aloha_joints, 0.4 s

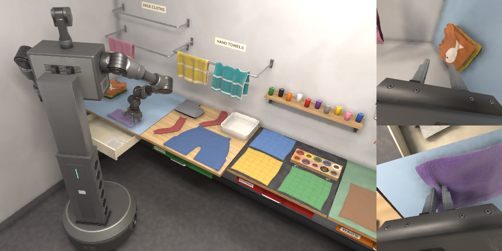R joints 42 41 -95 102 -44 -44 -19, 358 -237 796, 15 8 -99, 49 86 14, 14. L joints 24 13 -52 96 27 -54 -71, 631 83 1006, 85 -14 -50, -49 13 -86, 45. Torso joints 919. Base. Camera -1396 -762 2112, 80 6 -60, 9 -100 3
[0.419, 0.234, -0.915, 1.673, 0.465, -0.944, -1.236, 0.41, 0.739, 0.717, -1.655, 1.772, -0.764, -0.761, -0.334, 0.13, 0.919, 0.000, 0.000, 0.000]

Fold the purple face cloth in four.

[0.419, 0.233, -0.915, 1.672, 0.466, -0.944, -1.236, 0.41, 0.737, 0.715, -1.657, 1.765, -0.765, -0.759, -0.336, 0.08, 0.918, 0.000, 0.000, 0.000]
